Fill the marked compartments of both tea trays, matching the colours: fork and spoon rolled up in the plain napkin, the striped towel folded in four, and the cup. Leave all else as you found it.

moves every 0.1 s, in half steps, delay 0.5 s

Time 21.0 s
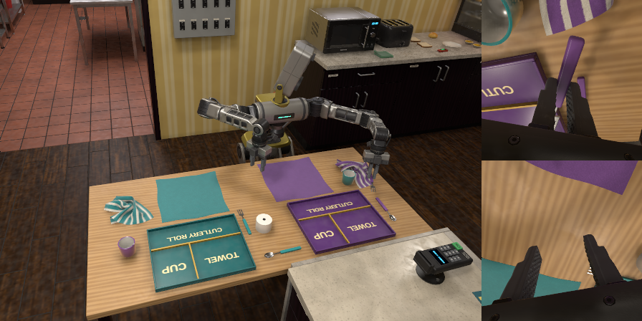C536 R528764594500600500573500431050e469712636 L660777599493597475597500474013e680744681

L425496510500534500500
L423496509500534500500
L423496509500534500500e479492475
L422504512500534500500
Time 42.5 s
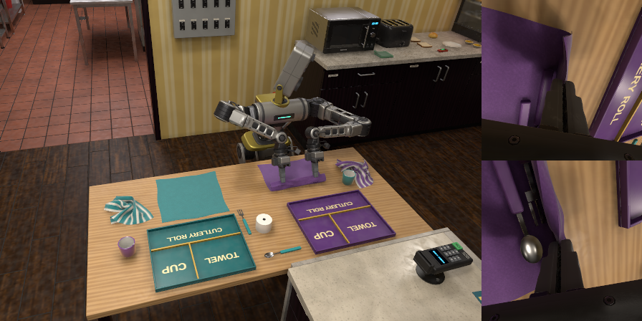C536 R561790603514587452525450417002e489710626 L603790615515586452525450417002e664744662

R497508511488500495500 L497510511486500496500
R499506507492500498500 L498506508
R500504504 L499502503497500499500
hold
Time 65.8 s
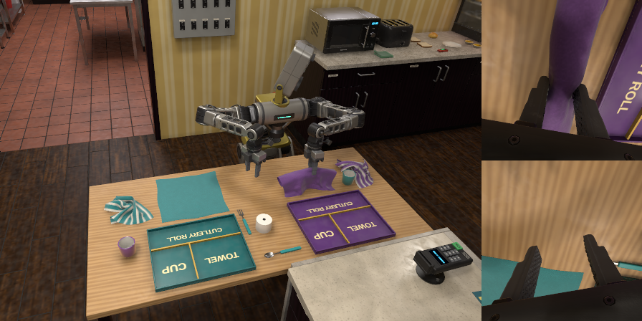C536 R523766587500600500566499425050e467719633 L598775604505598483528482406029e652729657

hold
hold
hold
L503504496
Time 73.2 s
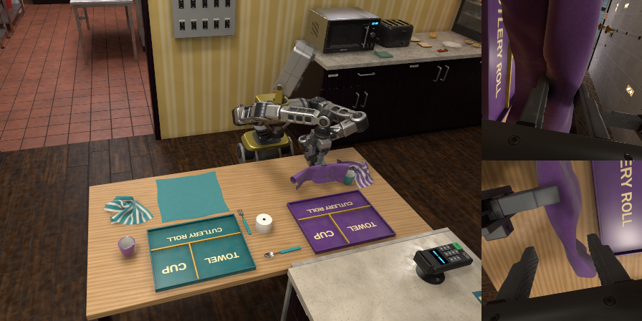C536 R595750596498600507529507405058e534709628 L608766598528504404501400496029e658735659

hold
R500504500
R500510500
R500518500
R500524500
R500530500
R500532500
R499532498
R499530498
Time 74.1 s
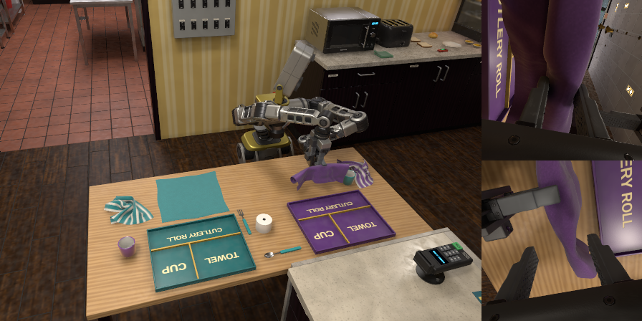C536 R595752596498600507529507405058e534709627 L608766598528504404501400496029e658735659

R500532500
R500532500
R500530500
R500526500
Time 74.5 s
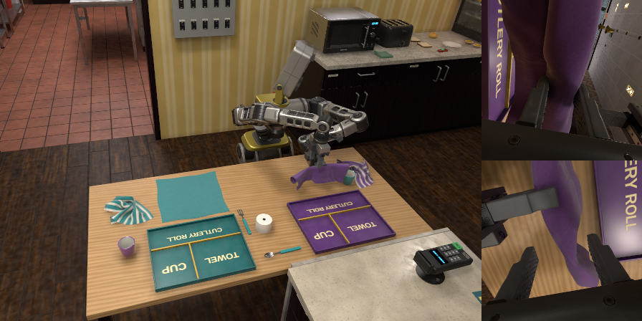C536 R595759596498600507529507405058e532711625 L608766598528504404501400496029e658735659

R500520500
R500512500
R500506500
hold
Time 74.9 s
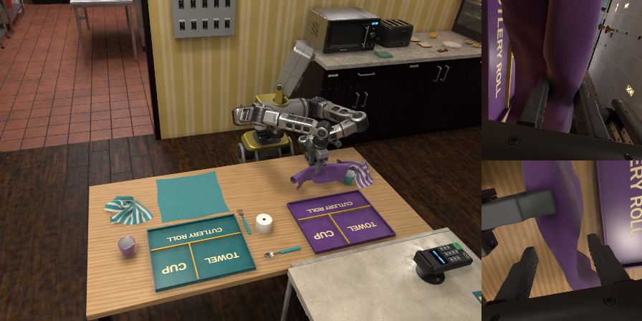C536 R595765596498600507529507405058e531714623 L608766598528504404501400496029e658735659

hold
hold
hold
hold
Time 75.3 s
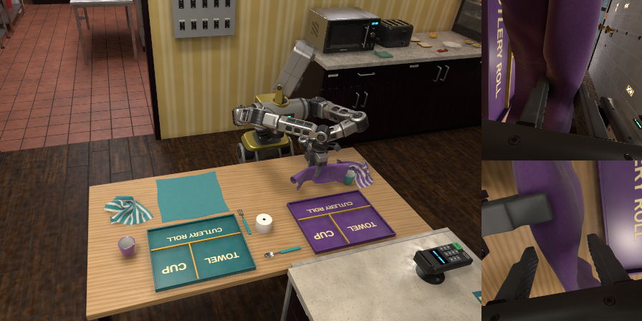C536 R595769596498600507529507405058e530715623 L608766598528504404501400496029e658735659

hold
R500500500500500500495
hold
R500500500500500500495
R500500500500500500495
R500500500500500500495
R500500500500500500495
R500500500500500500495
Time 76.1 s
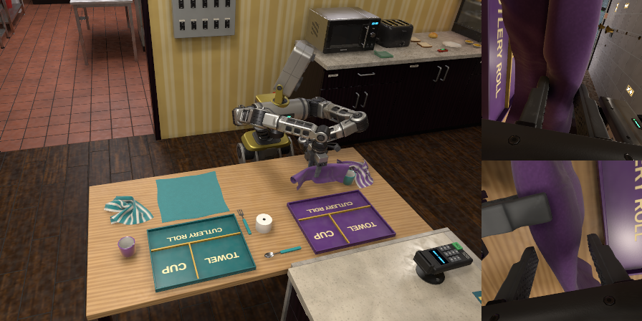C536 R595769596498600507529507405053e530715623 L608766598528504404501400496029e658735659

R500500500500500500496
R500500500500500500495
hold
R500500500500500500495
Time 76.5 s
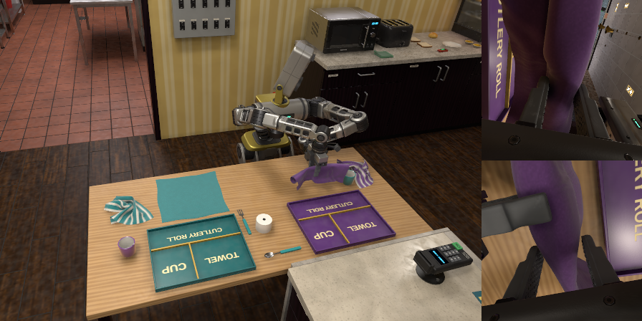C536 R595769596498600507529507405043e530715623 L608766598528504404501400496029e658735659

hold
R500500500500500500497
hold
hold
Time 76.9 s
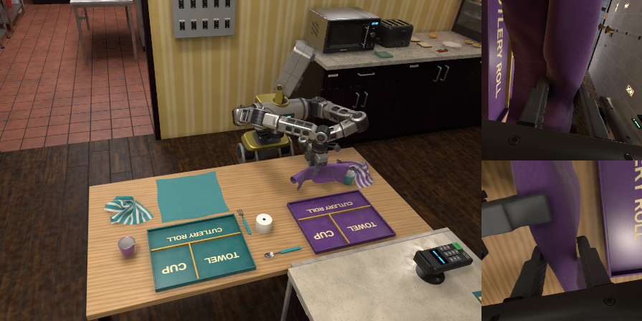C536 R595769596498600507529507405036e530715623 L608766598528504404501400496029e658735659

hold
R500500500500500500495
hold
R500500500500500500496
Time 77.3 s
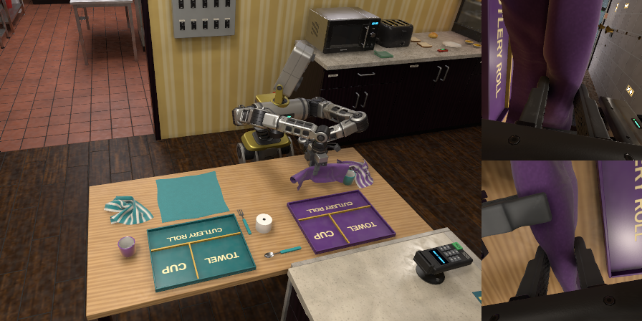C536 R595769596498600507529507405028e530715623 L608766598528504404501400496029e658735659

hold
hold
hold
R500500500500500500495
hold
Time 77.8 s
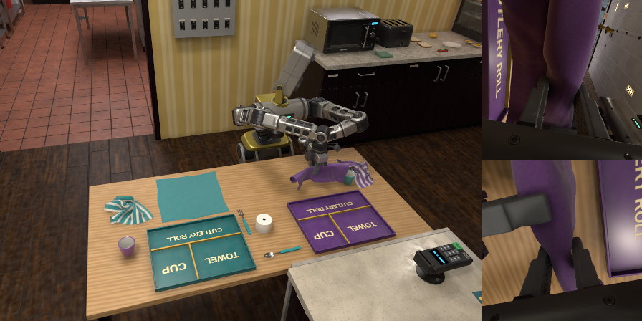C536 R595769596498600507529507405019e530715623 L608766598528504404501400496029e658735659

R500500500500500500496
hold
hold
hold
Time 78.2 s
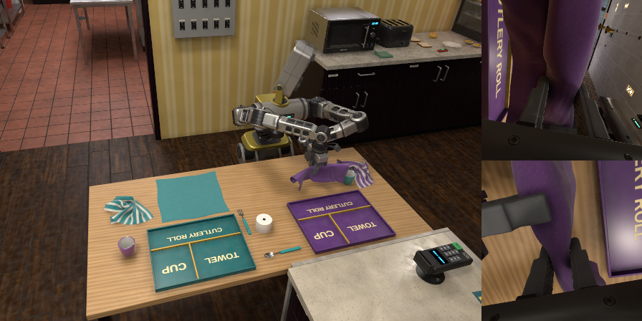C536 R595769596498600507529507405014e530715623 L608766598528504404501400496029e658735659

R500500500500500500497
R500500500500500500505
hold
hold
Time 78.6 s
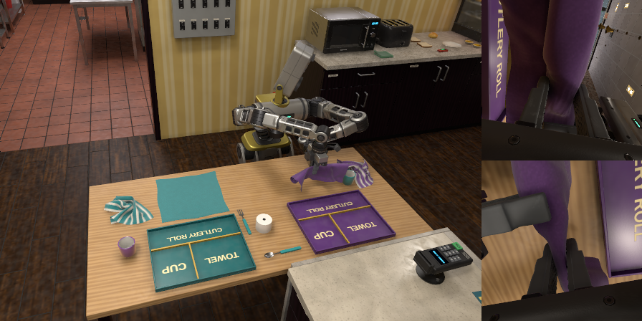C536 R595769596498600507529507405012e530715623 L608766598528504404501400496029e658735659

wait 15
L499498498498500501523
hold
L500500500
hold
hold
hold
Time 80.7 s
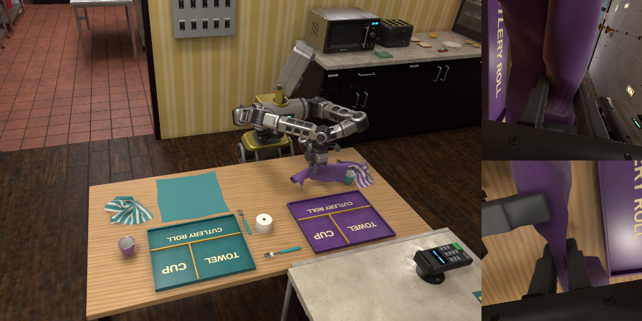C536 R595769596498600507529507405012e530715623 L608766598528504404501400497038e658735659

hold
hold
hold
hold
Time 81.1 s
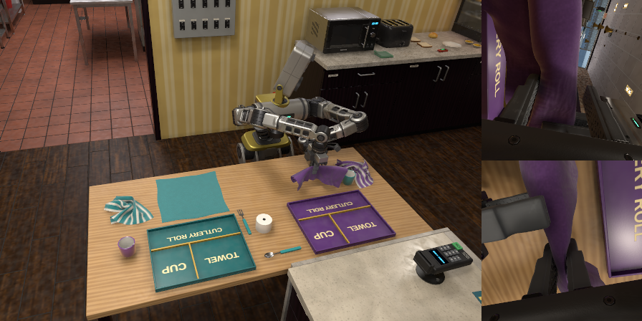C536 R595769596498600507529507405011e530715623 L608766598528503404501400497052e658735659

hold
hold
hold
hold
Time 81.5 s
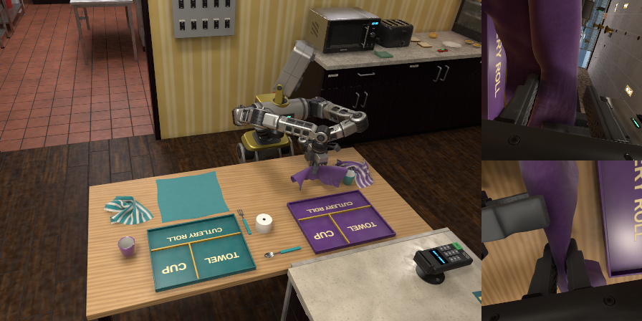C536 R595769596498600507529507405011e530715623 L608766598528503404501400497052e658735659

hold
hold
hold
hold
hold
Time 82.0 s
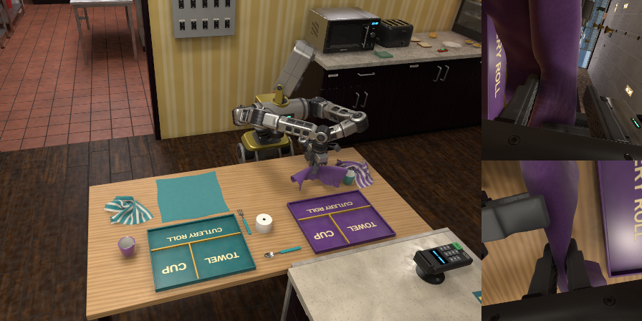C536 R595769596498600507529507405011e530715623 L608766598528503404501400497052e658735659

hold
hold
hold
hold
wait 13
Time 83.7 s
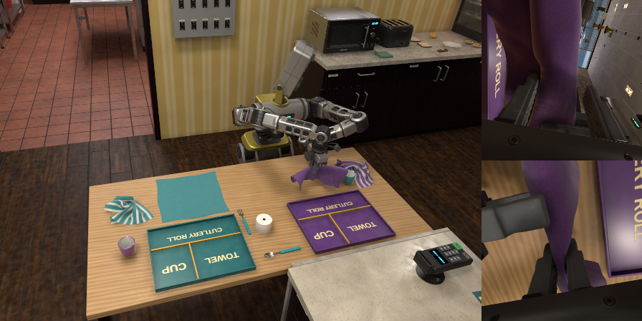C536 R595769596498600507529507405011e530715623 L608766598528503404501400497052e658735659

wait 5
L500500504502500499500e496492500
L500500512
L500500521503500501500
L502500529505498502500
L505500534508498502500
L507498533511500503500
L517498527516500505500
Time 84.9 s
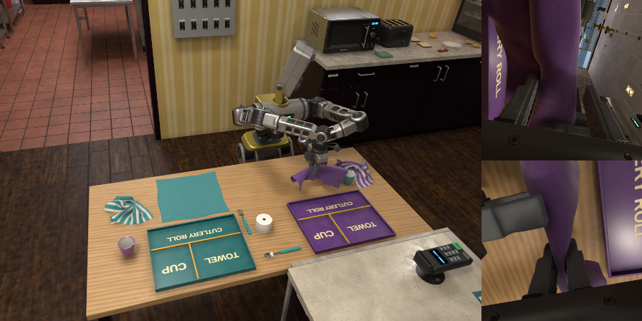C536 R594769596498600507529507405011e530715623 L608766600528504404501400496052e658734659

L526498522524500505500
L536498519527500508500
L540498519530500508500e550476557
L542498518533500509500
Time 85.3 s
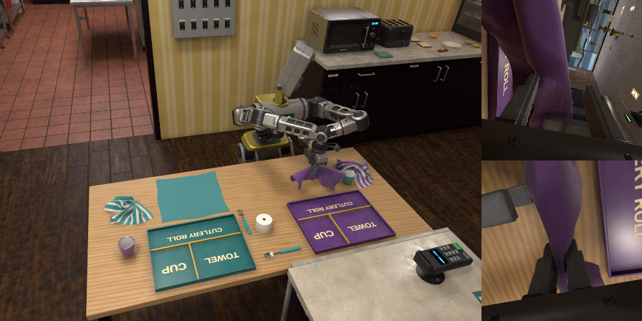C536 R594769596498600507529507405011e530715623 L609765606529510405503401490052e660734660

L540498519533500509500
L542496522533500509500
L544494526533500509500
L547492531533500509500
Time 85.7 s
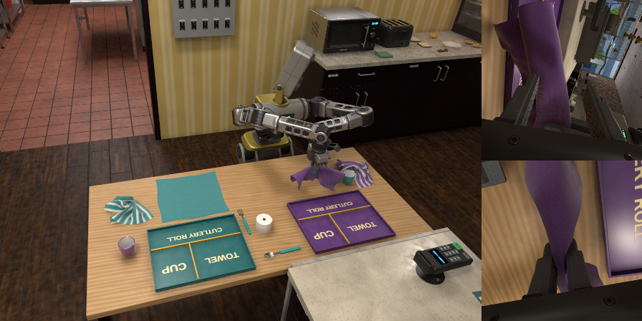C536 R595769596498600507529507405011e530715623 L617765611527533410509406468052e670730670

L549492534533500509500
L548490537534498511500
L548490537534498511500
L549490539533500509500
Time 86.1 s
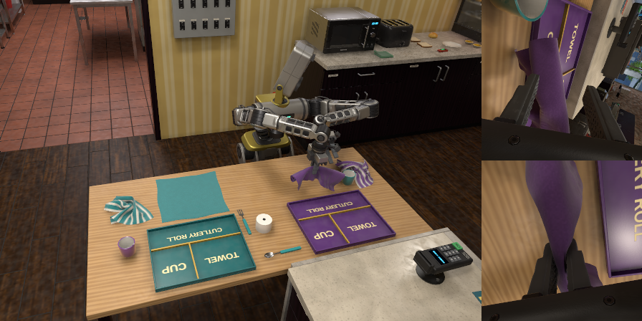C536 R594769596498600507529507405011e530715623 L625764616525553419515415449052e679727685

L549490539533500509500
L546490536533500509500
L542490534530500508500
L533492525522500506500
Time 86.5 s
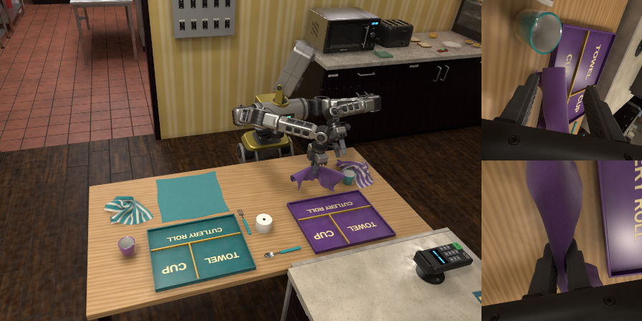C536 R594769596498600507529507405011e530715623 L636762623520573435521432430052e685728698

L521494518514500504500e501496513
L509498509
hold
hold
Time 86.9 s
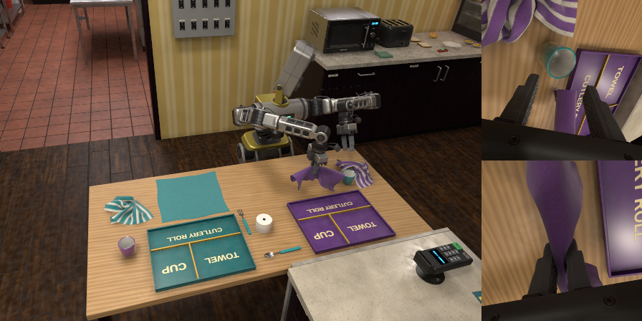C536 R595769596498600507529507405011e530715623 L646759632513589456525454415052e687729706

hold
L500500500
hold
hold
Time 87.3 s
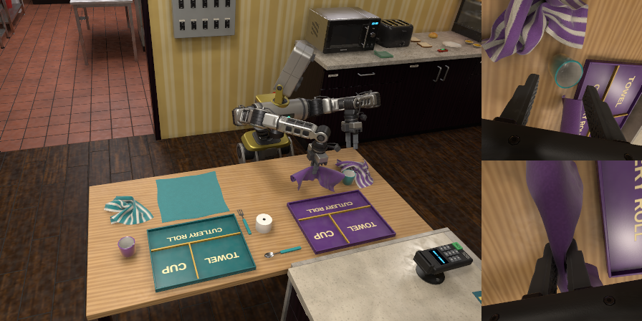C536 R595769596498600507529507405011e530715623 L648759634512591459526458413052e687729708

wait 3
R502500499495500498500
R503502496489500497500
R504506491481500495500
R507510487475500493500e482478508
R506510485472500491500
R506508483469500490500
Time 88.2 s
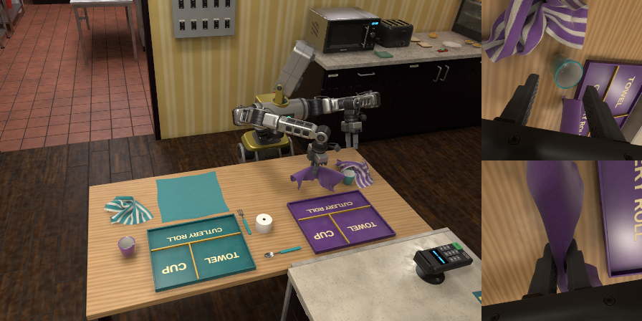C536 R595769596498600506529506404011e530714623 L648759634512591459526458413052e687729708

R506508483467500491500
R507508484467502491505
R508508486469502490500
R507508484469500490500
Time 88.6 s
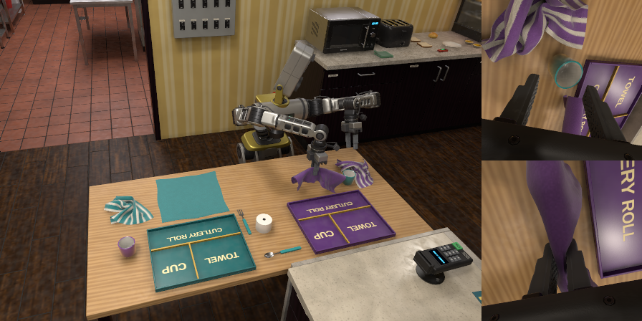C536 R596771593502600491529491405011e526710624 L648759634512591459526458413052e687729708

R507512480470500492500
R511516478470500492500
R510522474470500492500
R510524469473500492500
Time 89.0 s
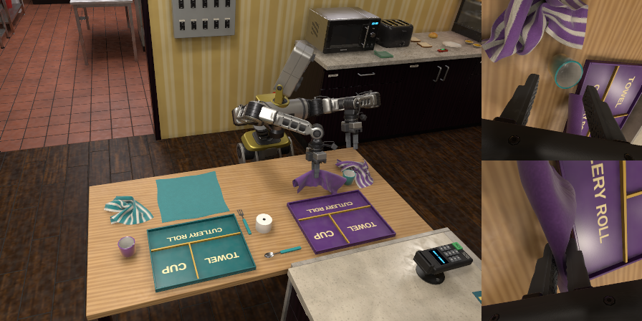C536 R597773590509594467527466410011e524706626 L648759634512591459526457413052e687729708

R512526468473500492500e516518491
R512528468473500492500e512532480
R512526468475500493500e510538476
R512522468478500494500e507542475
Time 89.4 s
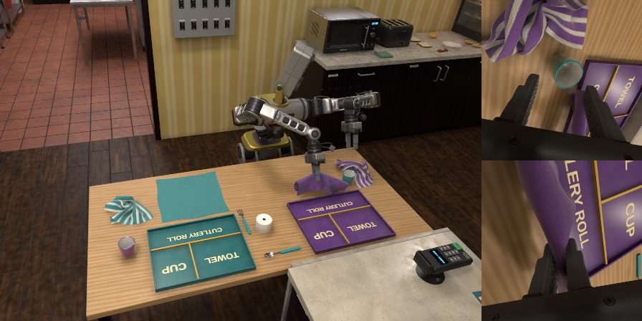C536 R599777585516582445523442422011e525704628 L648759634512591459526458413052e687729708

R511520471483498494505e502542476
R508518470485500494500e505534484
R508514470488500495500e508528489
R509514472489500497500e507532487
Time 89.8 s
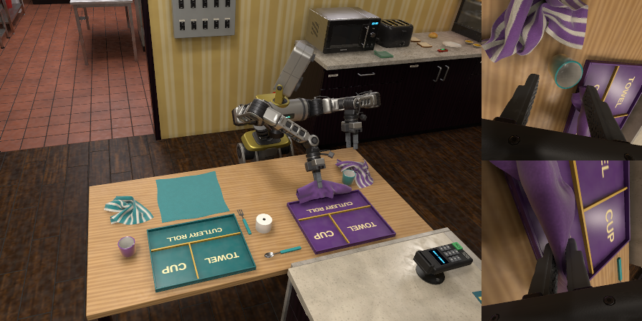C536 R602782578520569430520427434010e529709625 L648759634512590459526457413052e687729708

R508514473492500498500e500536484
R509514475492500498500e502534487
R507512475
R506510478495500498500
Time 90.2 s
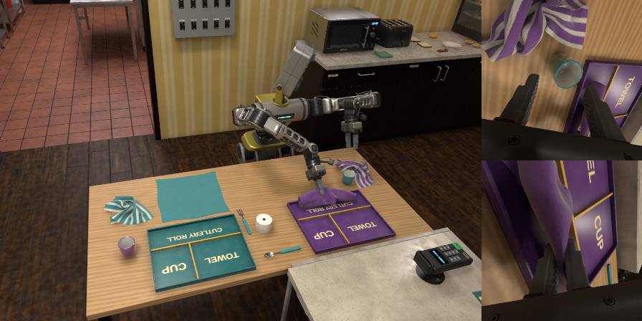C536 R604786571523560423517420443010e530717621 L648759634512591459526458413052e687729708

R505508481
R506508483497500499500
R505506488
R502504492
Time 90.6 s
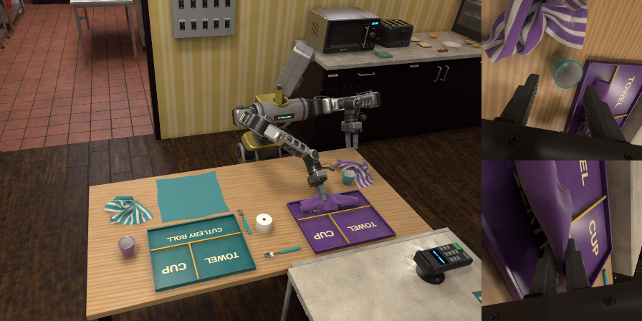C536 R606789566524555420516417447010e531724619 L648759634512591459526458413052e687729708

hold
hold
hold
R500500500
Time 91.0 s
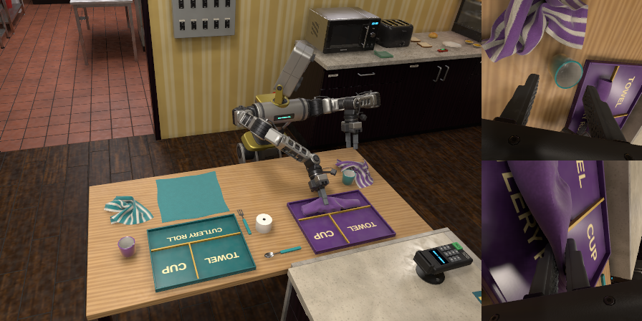C536 R607791562524553419515415449010e532727618 L648759634512591459526457413052e687729708

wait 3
R499500503
R498500505
R498500508
R495500512502498499500
R494500515
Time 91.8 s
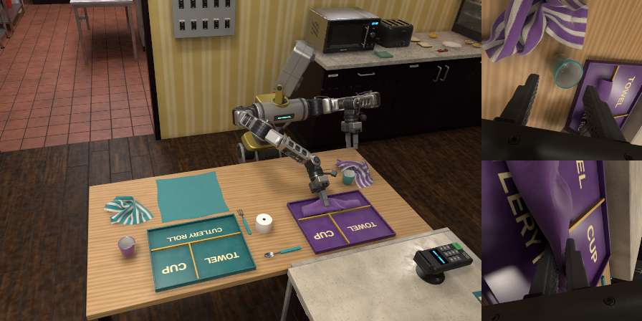C536 R607792561524553419515415449010e532727618 L648759634512591459526457413052e687729708

R495500512
R496502509
R498502505
R499500503
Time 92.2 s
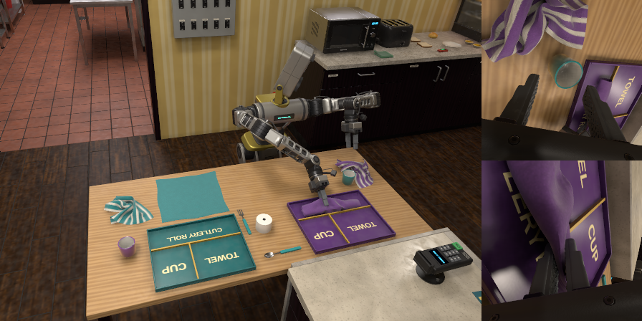C536 R606792563525554419515416449010e532727618 L648759634512591459526457413052e687729708

R501500502501500502500
hold
hold
hold
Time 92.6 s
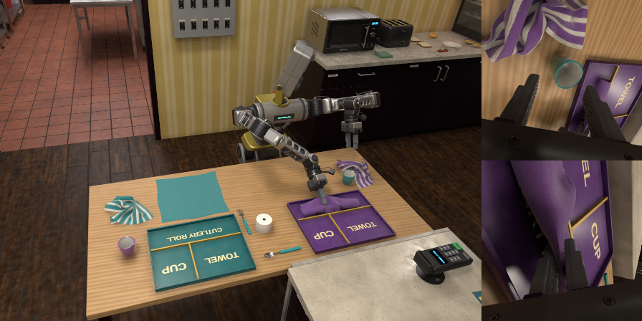C536 R606792565525554419515416449010e531726618 L648759634512591459526457413052e687729708

R500500500500500500516
hold
hold
hold
hold
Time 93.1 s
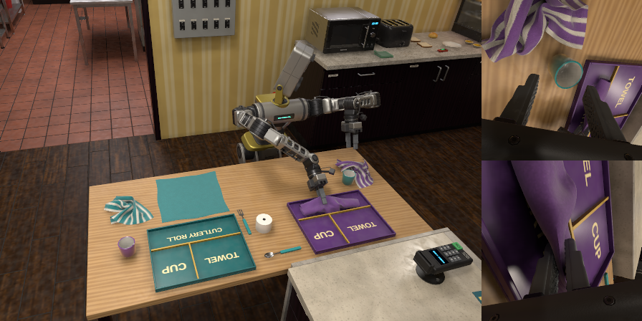C536 R606792565524554420516416448010e531726618 L648759634512591459526457413052e687729708

hold
R499498503
R497498506
R497496511502500499500
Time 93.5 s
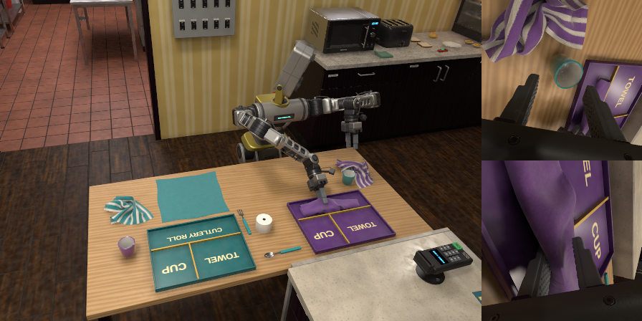C536 R606792565524554420516416448026e531726618 L648759634512591459526457413052e687729708

R496494514
R494492517
R495492519
R494490517503502501500
R494490517
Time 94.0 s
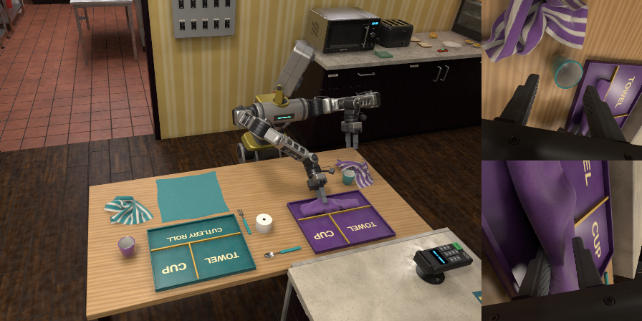C536 R605792566524555420516416448026e530725618 L648759634512591459526457413052e687729708

R493484520507500501500
R493478520511500503500e489472509
R492472518515500506500e488466511
R492468518517500506500
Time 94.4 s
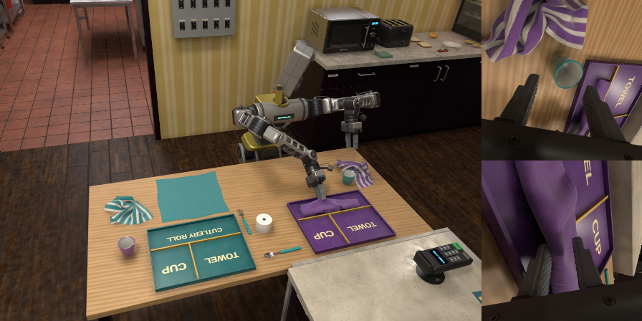C536 R604790570524555420516417447026e529723619 L648759634512591459526457413052e687729708

R485466518522500506500
R479466516525500507505
R471466514525500509500
R466466512527500508500
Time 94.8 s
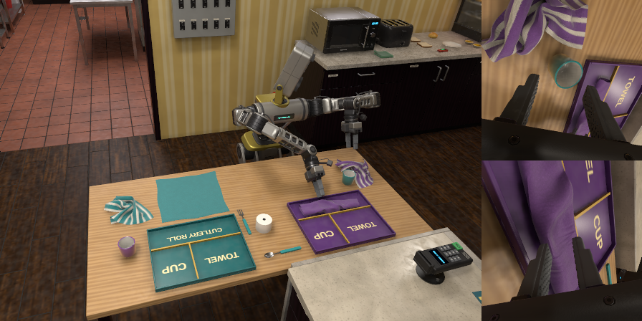C536 R603785575523562425517421441026e526717620 L648759634512591459526457413052e687729708

R461466513530500508500
R459466514530500508506
R459466514530500508500
R459466514531500510500
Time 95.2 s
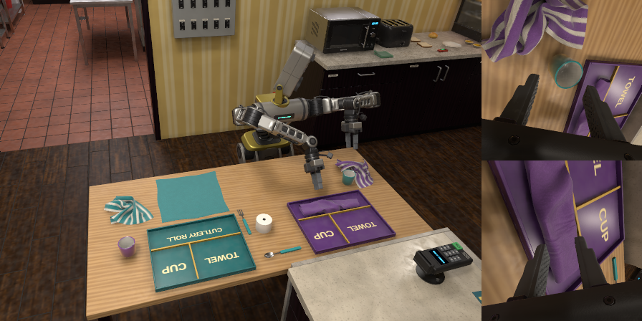C536 R598778578519575436521434428031e520712622 L648759634512591459526457413052e687729708

R461466513530500508500
R466468512527500508504
R474478510520500507500
R484486504512500505500
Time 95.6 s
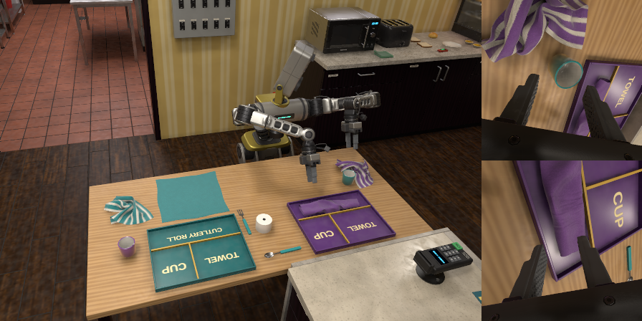C536 R588769581513589457525455414037e512711622 L648759634512591459526457413052e687729708

R492494502
R498498501
hold
hold
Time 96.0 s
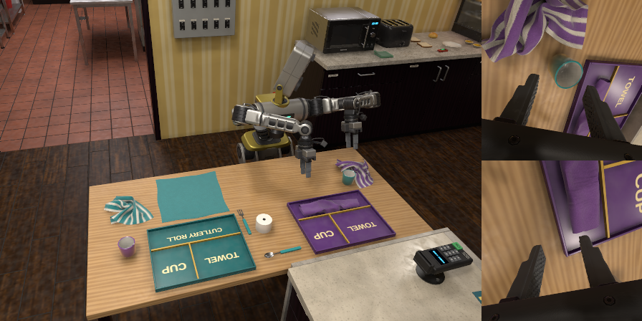C536 R582763584509596473527472408041e509710622 L648759634512591459526457413052e687729708

R492500502501498502500 L503504496504504500500
R483500507 L506508490506508499500
R471498514501494502500 L509516483509514500500
R460496518502490503500 L512522477511520499496
